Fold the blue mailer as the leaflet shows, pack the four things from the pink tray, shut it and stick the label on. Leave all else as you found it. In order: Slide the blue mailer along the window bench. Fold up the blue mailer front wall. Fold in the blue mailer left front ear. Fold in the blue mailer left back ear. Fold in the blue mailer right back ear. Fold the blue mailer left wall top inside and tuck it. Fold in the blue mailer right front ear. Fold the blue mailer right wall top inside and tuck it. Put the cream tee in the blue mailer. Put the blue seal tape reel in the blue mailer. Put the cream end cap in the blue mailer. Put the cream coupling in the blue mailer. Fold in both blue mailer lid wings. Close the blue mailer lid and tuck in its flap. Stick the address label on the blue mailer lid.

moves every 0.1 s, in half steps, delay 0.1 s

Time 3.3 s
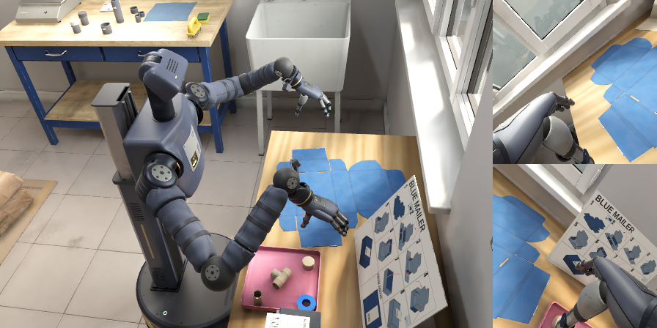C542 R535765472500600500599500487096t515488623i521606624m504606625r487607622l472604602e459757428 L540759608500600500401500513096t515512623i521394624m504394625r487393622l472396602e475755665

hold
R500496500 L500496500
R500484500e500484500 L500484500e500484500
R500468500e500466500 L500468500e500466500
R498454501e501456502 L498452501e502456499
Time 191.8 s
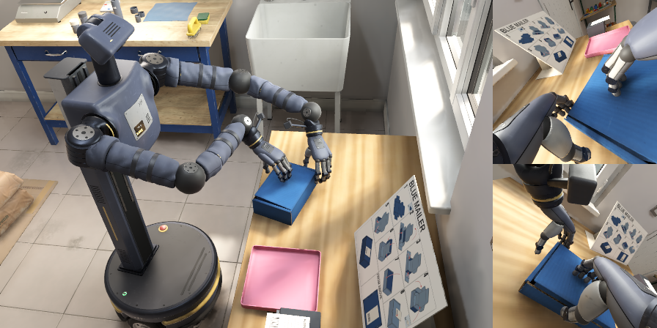C542 R503778548505600497587494451064t515508625i521586625m504588625r487585622l473587609e439727491 L535787554481598491459500591077t515499624i521407625m504407625r487407622l473408608e474729628

R497518499 L503496501i500499500
R498514501m500494500 L507488503
R498498501m500495500 L513472508
R496484501 L520456516
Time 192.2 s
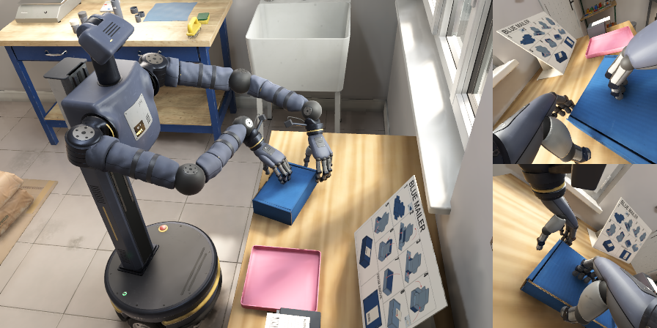C542 R503780548504600498587496451062t515508625i521585625m504584625r487585622l473588609e438727491 L536784555481598491459500591078t515499624i521407626m504407625r487407622l473408608e474728628

R495462496500500500500m500498500e503476491 L521444532
R488448489497500495500m500502500 L515436545
R469448477492500488500m500503500 L510430556
R450454463490500480500m500503500 L507434558
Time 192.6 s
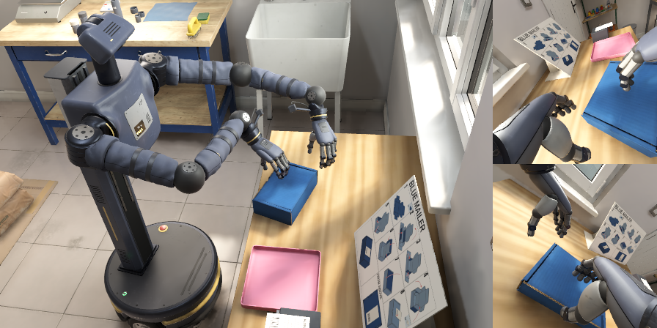C542 R500770545508600495587491451061t515508625i521585625m504584625r487585622l473588609e438723486 L540770564481598491459500591078t515499624i521407626m504407625r487407622l473408608e475722633

R440458451486500475500 L503456538
R438464449486500475500e483482449 L501480516
R460478468490500485500 L501494504e502490503
hold
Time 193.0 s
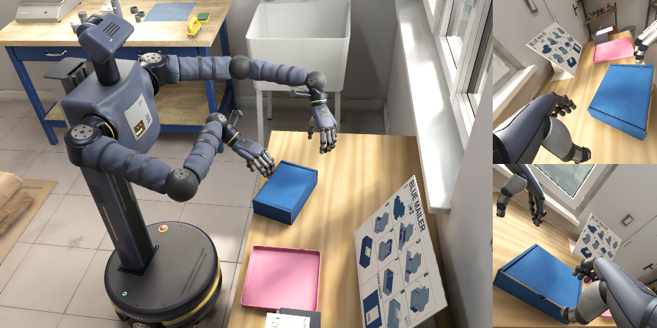C542 R489762536524596487584473453062t515508625i521585625m504585625r487585622l473588609e435719476 L541764569481598491459500591078t515499624i521407626m504407625r487407622l473408608e475719637

R500500500
L500502500
hold
Rt500498500i500503501m500502500r500499500
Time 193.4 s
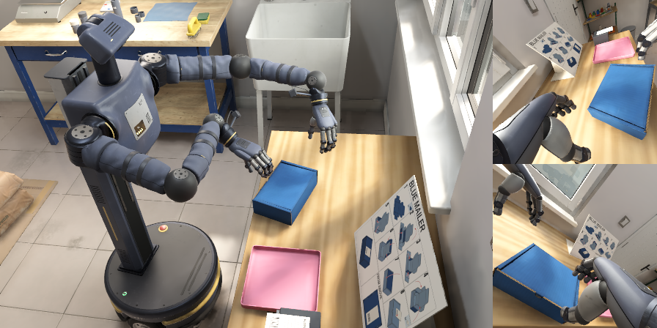C542 R489763536524596486584472453062t515508625i521585625m504585625r487585622l473588609e435719476 L541764570481598491459500591078t515499624i521407626m504407625r487407622l473408608e475718637

Rt500492501i501510501m501507501r500484496l501492501
Rt500485500i502514500m502514501r502462478l504468496
Rt500483498i502513499m502517500r502460459l507452474
Ri501509499m501514499r501475457l505463455
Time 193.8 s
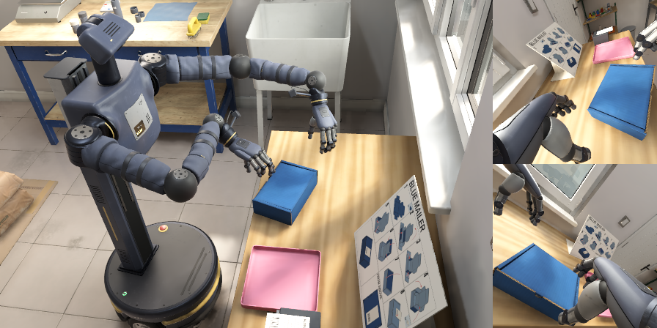C542 R489763536524596486584473453091t515494625i523600626m506599626r489548598l477553602e435719476 L541764570481598491459500591078t515499624i521407626m504407625r487407622l473408608e475718637

Ri501505499r500492469l502485460
Rr501499486l500500480
Ri500502499l500501492
Rr501500498l500501497
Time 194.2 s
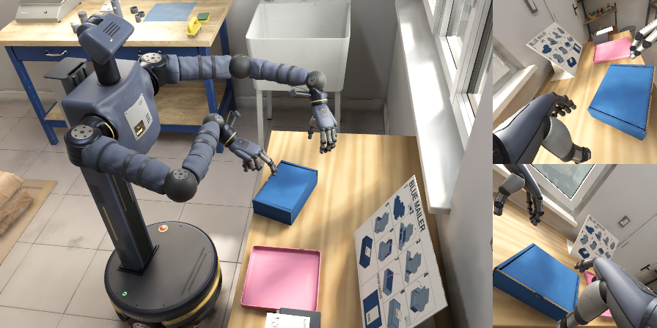C542 R489763536524596486584473453096t515488623i524605624m506607625r490540568l479538562e435719476 L541764570481598491459500591078t515499624i521407626m504407625r487407622l473408608e475718637

Rl500501497
Rr500500499
R501498494502500499500t501501501i500499501m500498500
R506498470509494499500
R514496441517488501500t500503501i500497501m500497500
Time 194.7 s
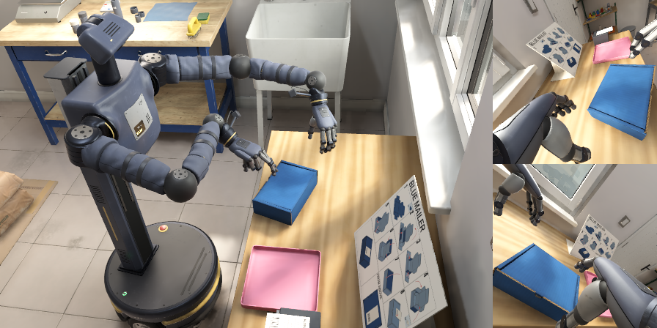C542 R489762535524596488584473453096t515488623i523605624m506606625r490540566l478539559e433719472 L541764570481598491459500591078t515499624i521407626m504407625r487407622l473408608e475718637

R519494416524486501500
R520494406528484499500t500504501i500496501m500496500e417496391
R518490400531480496500t500504501i500497501m500498500e402492394
R518484395533480495500t500511502i500494501m500495500r500500498l501500498e395490404
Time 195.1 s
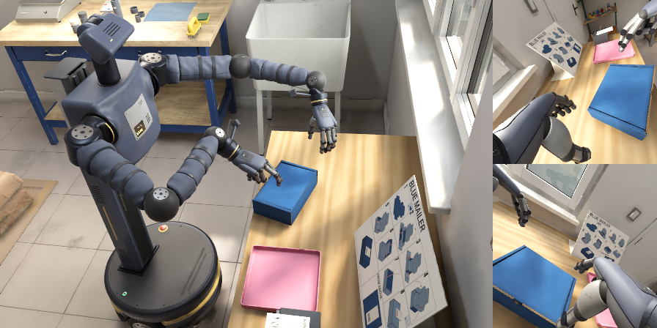C542 R493761518525597508589481459094t515493624i523601625m506602625r490540566l478539559e416719450 L541764569481598491459500591078t515499624i521407626m504407625r487407622l473408608e475718637

R512482397531480492500t500502500i500498500m500499500r500500499l501500500
R508480402527482490500t500509501i500496500m500495500r500500498l500500499
R502478411523484487500t500498499i500500499r500500501l500500501
R494476418521486484500t500500499i500497499m501495500
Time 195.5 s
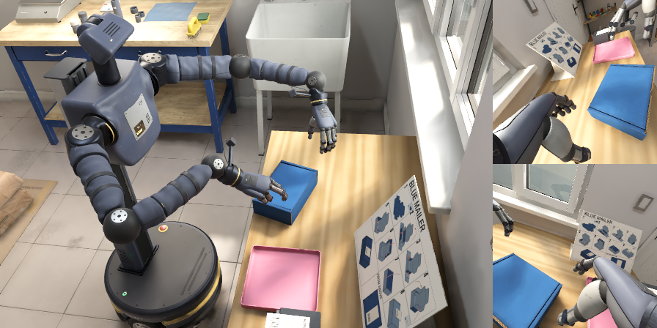C542 R495757496527591532593483468082t515501626i523596626m506598625r490540565l479539558e394717436 L541764569481598491459500591078t515499624i521407626m504407625r487407622l473408608e475718637

R489478424516490480500t500499499i500497500m501495500
R485482426510492479500t500502499i500495500m500495500
R484488427506494477500t500504500i500495500m500495500
R484494427503496475500t500504500m500495500
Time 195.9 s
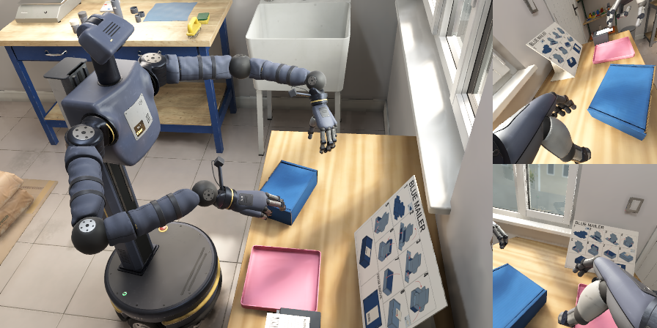C542 R493752480537582543592472473076t515501624i523592626m506591625r490540566l479539559e378716430 L541764569481598491459500591078t515499624i521407626m504407625r487407622l473408608e475718637

R485506426497498473500t500505500i500496500m500496500
R488514422494500473500t500504500i500495500m500495500
R490522418491502472500t500504500i500495500
R491528417489504472500t500504500i501495500m500495500
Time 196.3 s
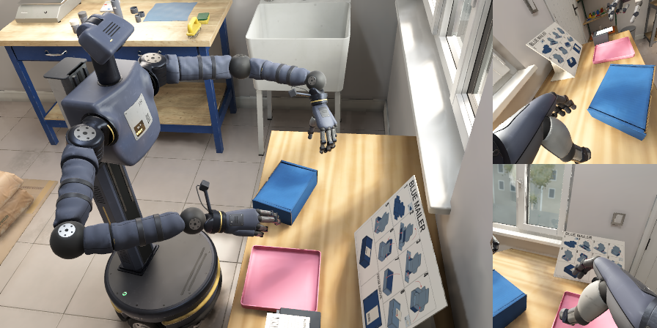C542 R491754463553574541585453475065t515506624i523586625m506586625r490540566l479539559e367718429 L541764570481598491459500591078t515499624i521407626m504407625r487407622l473408608e475718637

R493534416485506474500t500504500i501496500
R495536412484510475500t500504500i500495500m500495500
R496538410482512476500t500504500i500496500m500496500
R495538408480514477500t500504500i500495500m500495500
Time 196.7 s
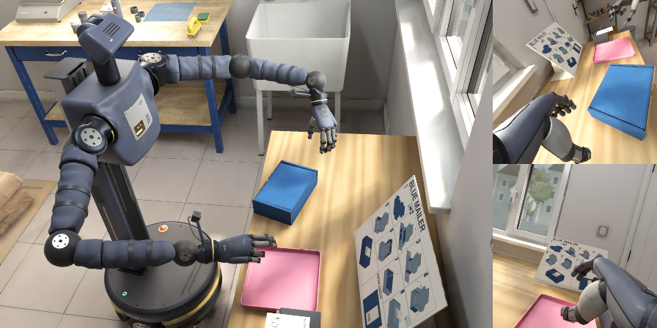C542 R490761444569566530573435478055t515511624i524580625m506580625r490540566l479539559e361732432 L541764569481598491459500591078t515499624i521407626m504407625r487407622l473408608e475718637

R493532412477514479500t500504500i500496500m500496500
R490528416476516482500t500504500i500495500m500495500
R488518419477518484500t500504500i500496500
R486510423479518485500t500504500i500495500m500496500
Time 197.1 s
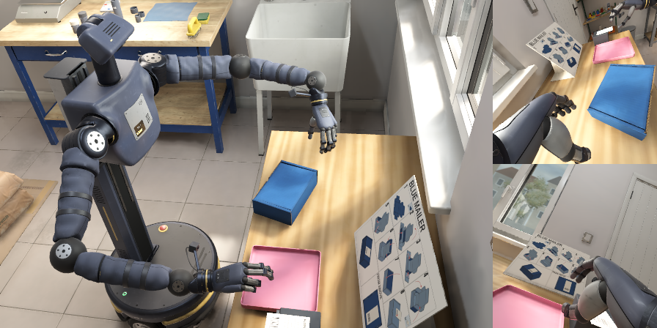C542 R488767424580559511560422483044t515515624i524575625m506574625r490540566l479539559e359743437 L541764569481598491459500591078t515499624i521407626m504407625r487407622l473408608e475718637

R484504432478518488500t500505500m500497500
R483500442480516491500t500505500i500497500m500496500
R486496452483514492500t500505500i500498500
R487494461487512494500t500502500
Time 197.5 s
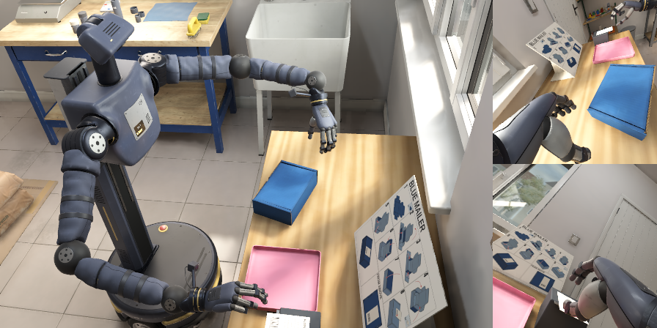C542 R484767409585553492552415489034t515521625i524570625m506570625r490540566l479539559e359748440 L541764569481598491459500591078t515499624i521407626m504407625r487407622l473408608e475718637

R492496477491508497500t500508498i499495499m500496498r500500498l500500499
Rt500502500i500499500m500501500r500501500l500499500
Ri500501500m500501500r500500501
Rm500502501r500500501l500500501
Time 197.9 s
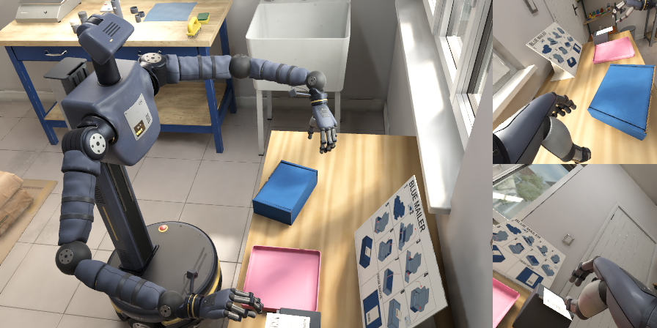C542 R483767404585550485549413492027t515526624i523567625m506568625r490540565l478539559e358749441 L541764569481598491459500591078t515499624i521407626m504407625r487407622l473408608e475718637

hold
hold
R500508500
R499518498
R499532498
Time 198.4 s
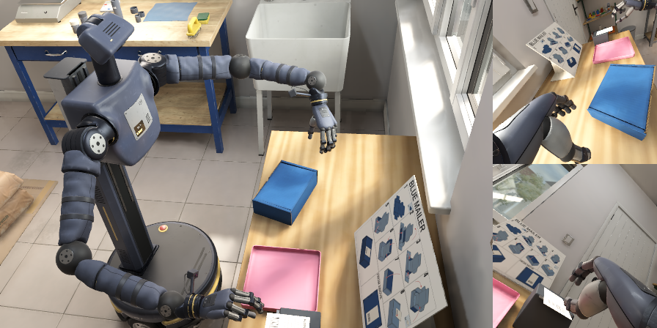C542 R483768404585550485549413492030t515524624i524569625m506570625r490540566l478539560e359750441 L541764569481598491459500591078t515499624i521407626m504407625r487407622l473408608e475718637

R498542497
R499544496
R502538496
R511526495
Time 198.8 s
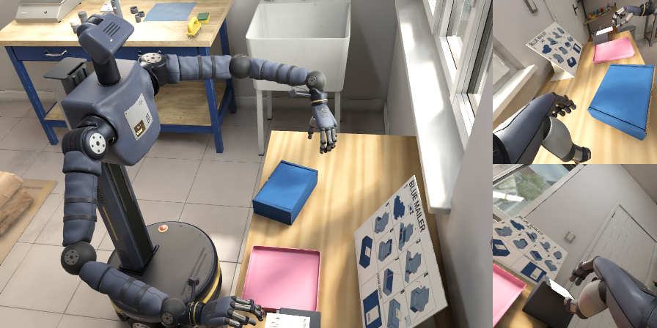C542 R483777403585550485549413492030t515524624i524569625m506570625r490540566l478539560e362753443 L541764569481598491459500591078t515499624i521407626m504407625r487407622l473408608e475718637

R518514495t500501500
R526504495t500506499i500498500m500498499r500500499l501500499
R527500494t500502500m500498500r499500500l501500500
R526500495t500504499m500498500r500500499l500500499
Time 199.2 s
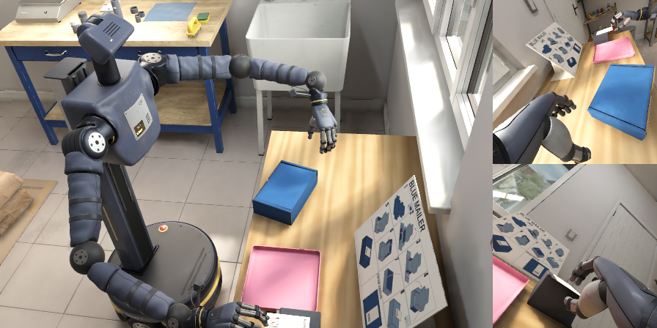C542 R487779402585550485549413492026t515527624i524568625m506568625r490540566l479539559e369753444 L541764569481598491459500591078t515499624i521407626m504407625r487407622l473408608e475718637

R521498496t500498500r500500501l500500501
R513498498l500500501
Rl501500500
hold
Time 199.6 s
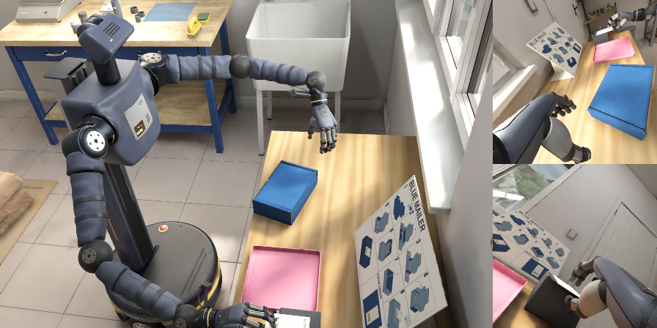C542 R491779401585550485549413492026t515527624i524567625m506567625r490540566l479539560e372753444 L541764569481598491459500591078t515499624i521407626m504407625r487407622l473408608e475718637

Rt500503500i500497500m500496500
Ri500498500m500498500r500500499
Rt501514497i499494499m500494498r500500497l500500498
Rt500501500i500499500m500499500r500500499l499500500
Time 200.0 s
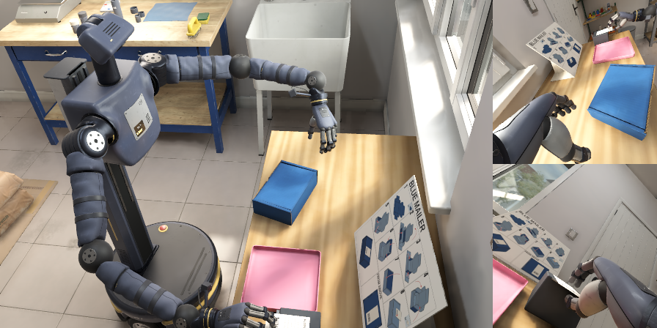C542 R491779401585550485549413492018t515532623i523564625m506564625r490540565l479539559e372753444 L541764569481598491459500591078t515499624i521407626m504407625r487407622l473408608e475718637

Rt501508498i500495499m500495499r500500499l500500499
Rt499495502i501500501m500501501r500500501l500500501
Rt500502500i500498500m500499500l501500500
R500498500t499498502i500499501m500500501r500500501l500500501
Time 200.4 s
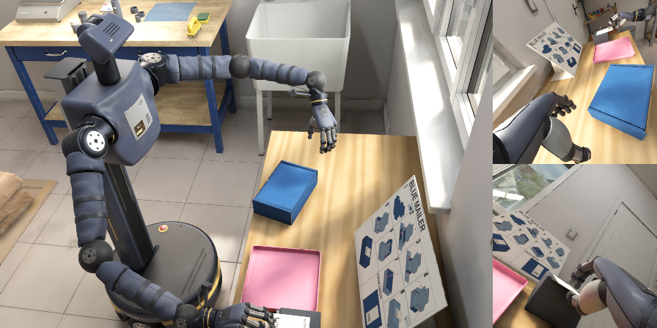C542 R491779401585550485549413492014t515533624i524562625m506562625r490540565l479539559e372753444 L541764569481598491459500591078t515499624i521407626m504407625r487407622l473408608e475718637

Rt500504499i499497499m500498499
Rt501511497i499494498m500494498r500500498l500500498
Rt500501500i500498500m500497500r500500501l501500500
R500498500t500501500m500501500r500500501
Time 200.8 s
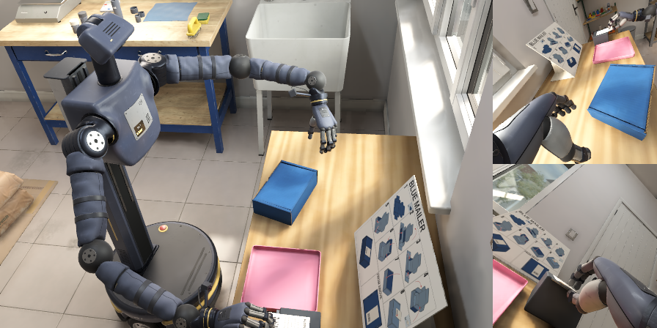C542 R491779401585550485549413492002t516540622i523557624m506557624r490540565l479539558e372753444 L541764569481598491459500591078t515499624i521407626m504407625r487407622l473408608e475718637

Rt500505498i500497499m500499499r500501498l500500499
Rt501513496i499493498m500495498r500500497l500500497
R498498501t499497502i500499501m500500502r500500501l500500501
Rt499494502i500502501m500503502
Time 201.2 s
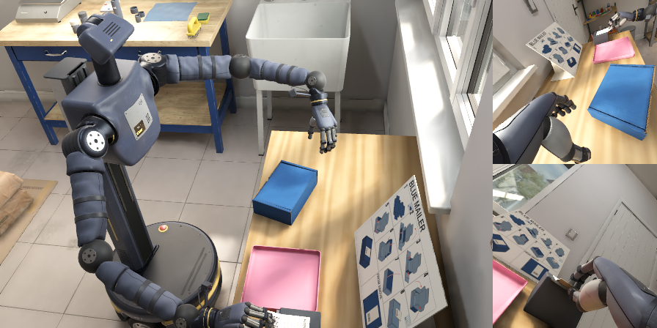C542 R491779401585550485549413492000t516542623i523556625m506557624r490540564l479539557e372753444 L541764569481598491459500591078t515499624i521407626m504407625r487407622l473408608e475718637

R500500500t501507497i499496498m499498499r500501500l500500501
Rt503522490i498490495m499490495r500500497l500500497
Rt504528485i498486494m499487493r500500497l501500497
Rt503524487i498486494r500500497l501501497
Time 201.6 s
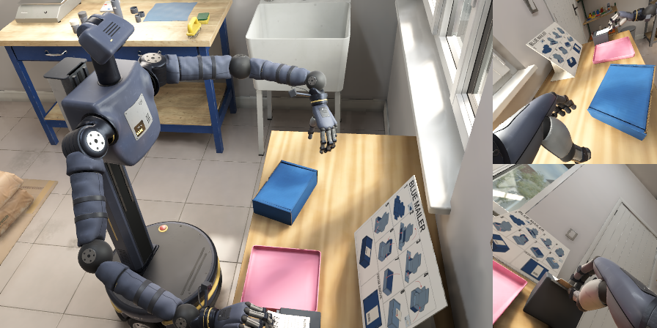C542 R491779401585550485549413492000t516544622i523555624m506556623r490540563l479539557e372753444 L541764569481598491459500591078t515499624i521407626m504407625r487407622l473408608e475718637

R498500501t503524487i497485493m500488494r500500497l501501498
Rt503523488l500501498
Ri497485493r500500497l500500498
Rl500500498
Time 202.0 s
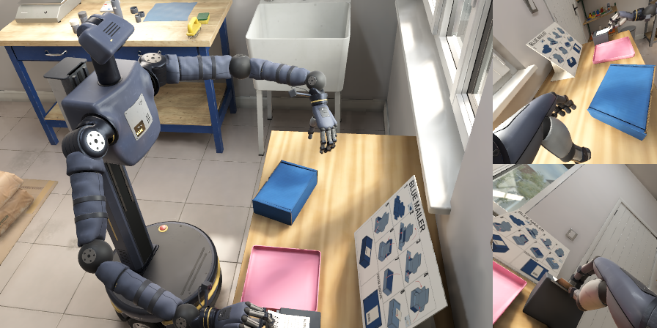C542 R491778401585550485549413492000t516545621i522555624m507555623r490540560l479540554e372753444 L541764569481598491459500591078t515499624i521407626m504407625r487407622l473408608e475718637

Rr500501497l500501498
hold
hold
R496484501r499501499l500501499
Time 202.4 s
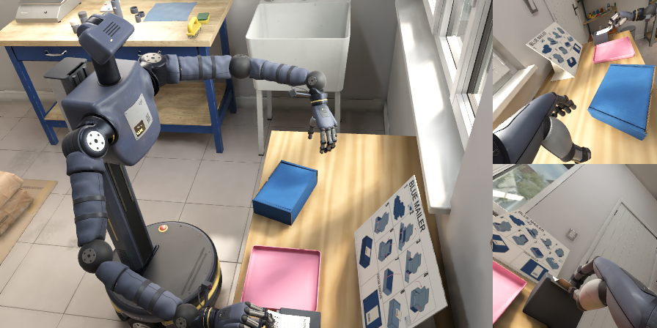C542 R491778401585550485549413492000t516545621i522555624m507555623r490541557l479541552e372753444 L541764569481598491459500591078t515499624i521407626m504407625r487407622l473408608e475718637

R494468502
R494458502i499484493m498487493r500501499
R496456501
R503458501
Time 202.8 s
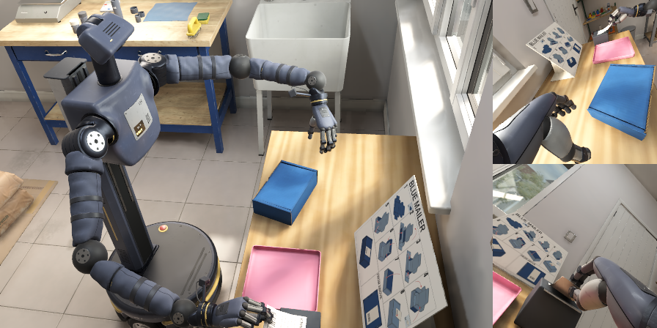C542 R490771402585550485549413492000t517545621i525554624m508555623r490542556l478542551e368750442 L541764569481598491459500591078t515499624i521407626m504407625r487407622l473408608e475718637

R508460497t502523488i495486494r499501499
R509458499
R506458498
R507458500
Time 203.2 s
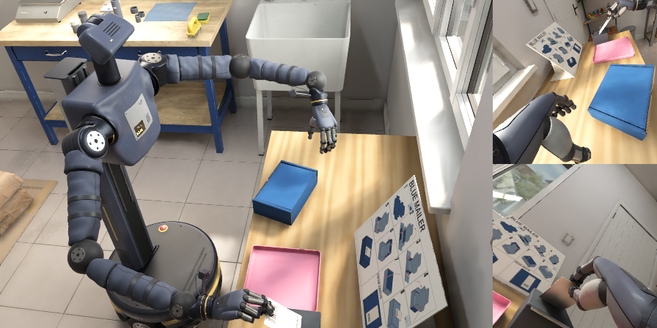C542 R492762401585550485549413491000t516545621i523554624m509555624r489543556l478542551e367746439 L541764569481598491459500591078t515499624i521407626m504407625r487407622l473408608e475718637

R507460500
R506460498
R506462498
R503476501
